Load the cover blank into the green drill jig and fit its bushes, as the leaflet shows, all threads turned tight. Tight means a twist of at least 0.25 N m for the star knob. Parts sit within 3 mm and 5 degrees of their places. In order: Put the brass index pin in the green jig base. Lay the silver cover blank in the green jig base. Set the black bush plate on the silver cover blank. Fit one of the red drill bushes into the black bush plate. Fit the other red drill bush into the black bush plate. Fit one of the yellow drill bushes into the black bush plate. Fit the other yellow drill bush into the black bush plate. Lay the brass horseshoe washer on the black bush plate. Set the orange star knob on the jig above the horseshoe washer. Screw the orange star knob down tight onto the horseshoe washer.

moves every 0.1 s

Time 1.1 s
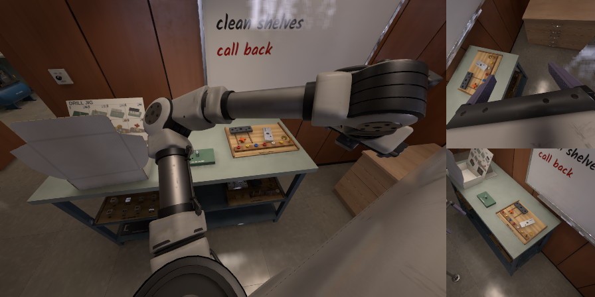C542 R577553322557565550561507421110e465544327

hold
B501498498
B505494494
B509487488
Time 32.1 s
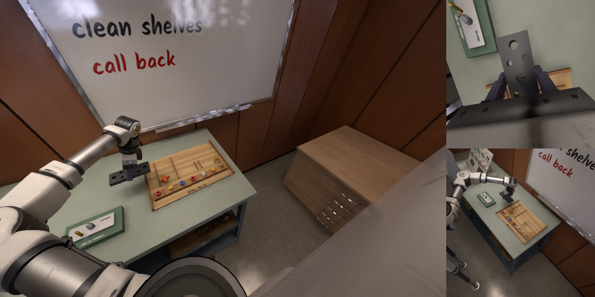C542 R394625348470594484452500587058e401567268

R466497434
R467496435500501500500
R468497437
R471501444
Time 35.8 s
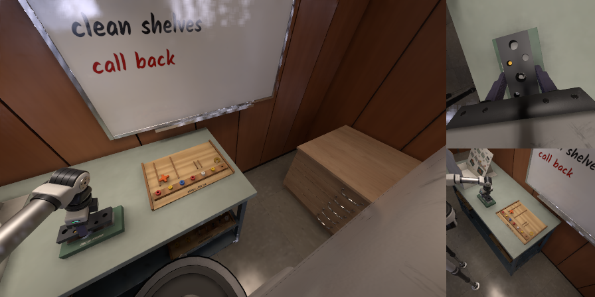C542 R372639304470594484453500588058e401571224

R501506500
R501505499
R501503500
hold
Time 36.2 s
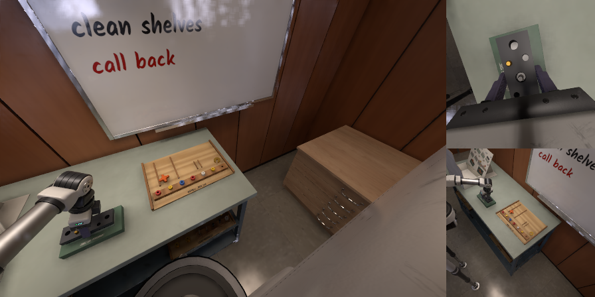C542 R372642304470594484453500588058e400573224

hold
hold
R500499499500500500514
hold
hold
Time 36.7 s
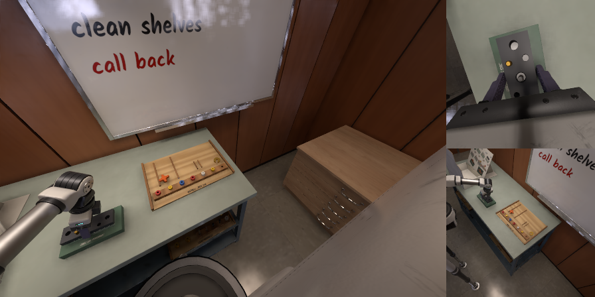C542 R372642304469594484453500588070e400573225

hold
hold
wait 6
R500501500
hold
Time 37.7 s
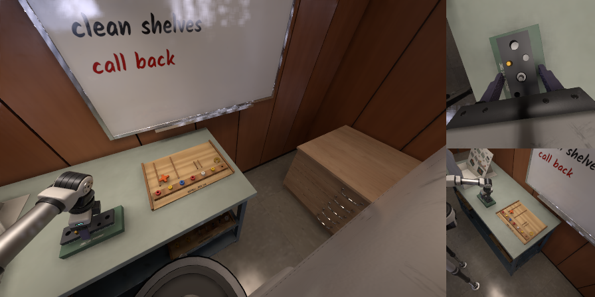C542 R372642304470594484453500588072e400573225

hold
hold
R500493500
R500486501500500500463
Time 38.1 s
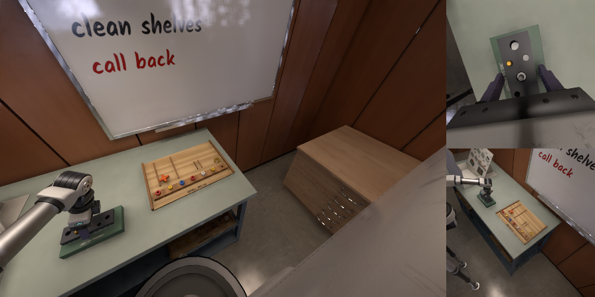C542 R372642304470594484453500588072e400573224

R501481501
R503481503500503500500
R512487509499510501500
R524494518498519503500
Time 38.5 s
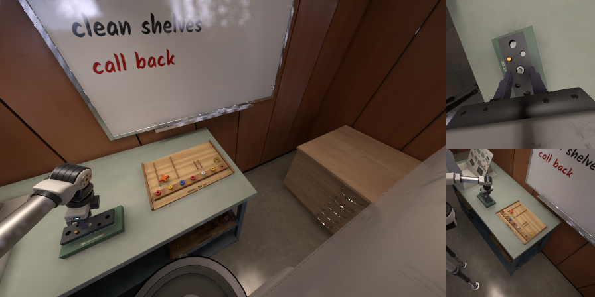C542 R375634307467593486462500593035e401569225

R537498529498530506500
R547499537499539507500
R553499541500543508500
R555499542501543508500
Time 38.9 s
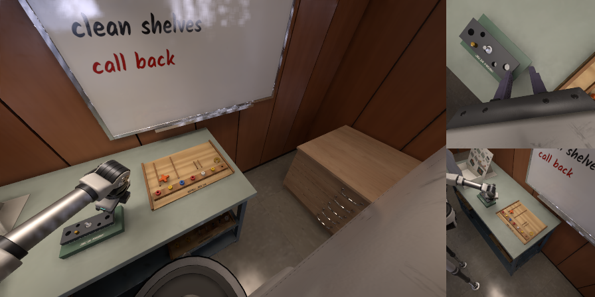C542 R395634322455589507517501599035e400565230

R555500542503543507500
R554500541504541506500
R547503535504535505500
R539507528504529504500
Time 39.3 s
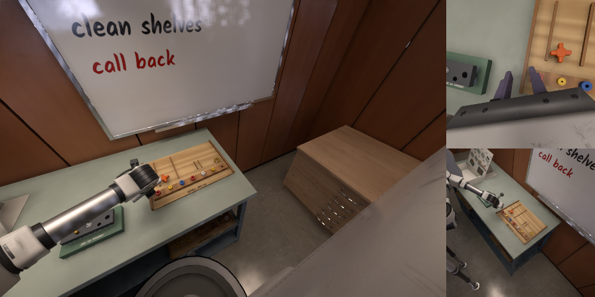C542 R416634338459584536566501575035e399565238

R526510520503520502500
R516510512502512501500
R508507506
R503503502501502500500
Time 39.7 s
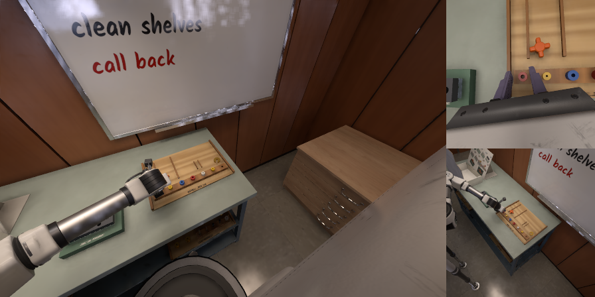C542 R422638342463582544577500564035e398568241

hold
R499501499
hold
hold
hold
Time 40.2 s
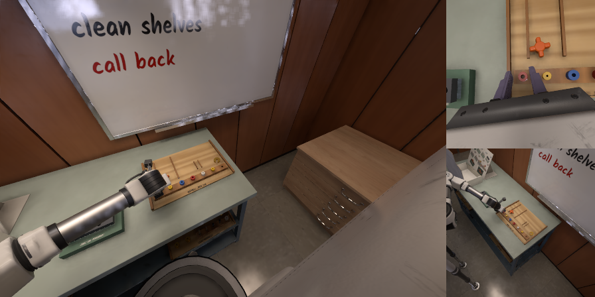C542 R422638342464582544577500563035e398569241

R500503500
R501507500500499500500
R501510500
R500511499
